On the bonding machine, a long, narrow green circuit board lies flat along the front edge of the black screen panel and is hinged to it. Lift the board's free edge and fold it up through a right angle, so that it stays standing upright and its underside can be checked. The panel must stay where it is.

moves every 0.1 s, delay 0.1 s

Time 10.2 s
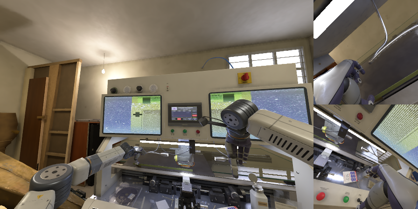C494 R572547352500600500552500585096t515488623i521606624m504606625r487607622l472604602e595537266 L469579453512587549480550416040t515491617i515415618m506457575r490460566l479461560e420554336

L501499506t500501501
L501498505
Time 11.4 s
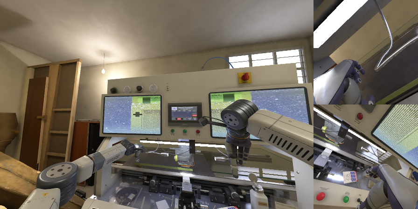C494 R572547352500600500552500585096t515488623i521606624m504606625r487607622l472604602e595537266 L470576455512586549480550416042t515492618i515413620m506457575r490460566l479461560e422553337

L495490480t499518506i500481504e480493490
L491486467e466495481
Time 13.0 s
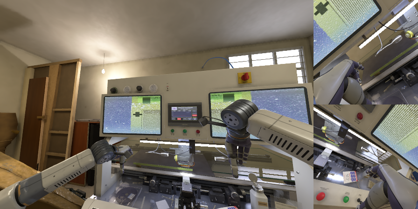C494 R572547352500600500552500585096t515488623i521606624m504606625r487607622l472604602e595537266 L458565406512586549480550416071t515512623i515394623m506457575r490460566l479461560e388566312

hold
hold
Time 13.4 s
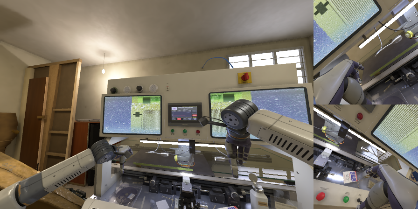C494 R572547352500600500552500585096t515488623i521606624m504606625r487607622l472604602e595537266 L458565406512586549480550416071t515512623i515394623m506457575r490460566l479461560e388566312

hold
hold
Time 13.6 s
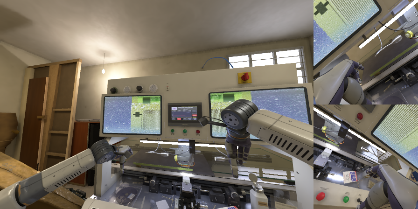C494 R572547352500600500552500585096t515488623i521606624m504606625r487607622l472604602e595537266 L458565406512586549480550416071t515512623i515394623m506457575r490460566l479461560e388566312

done
